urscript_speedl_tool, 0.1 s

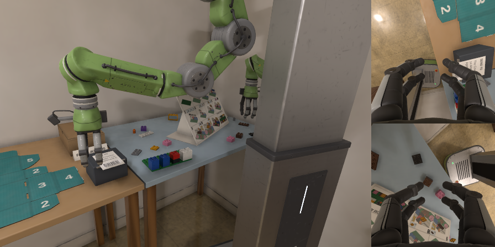R 332 326 1091, 0 100 0, 5 0 -100, 37, tips 19 -26 147, 18 27 146, -18 26 146, -18 -26 147. L -255 310 558, 0 100 0, -37 0 93, 36, tips 19 26 147, 18 -26 146, -18 -26 146, -18 26 147. Base. Camera 467, 1 34 94, 100 -3 0

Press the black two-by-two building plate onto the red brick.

speedl(in_tool([0.000, 0.000, 0.000, 0.00, 0.00, 0.00]), a=5) # right
rq_move(180) # right
set_thumb([0.000, 0.000, 0.000]) # right
set_index([0.000, 0.000, 0.000]) # right
set_middle([0.000, 0.000, 0.000]) # right
set_ring([0.000, 0.000, 0.000]) # right
speedl(in_tool([0.000, 0.000, 0.000, 0.00, 0.00, 0.00]), a=5) # left
rq_move(182) # left
set_thumb([0.000, 0.000, 0.000]) # left
set_index([0.000, 0.000, 0.000]) # left
set_middle([0.000, 0.000, 0.000]) # left
set_ring([0.000, 0.000, 0.000]) # left
set_base([0.006, -0.030, -0.14])
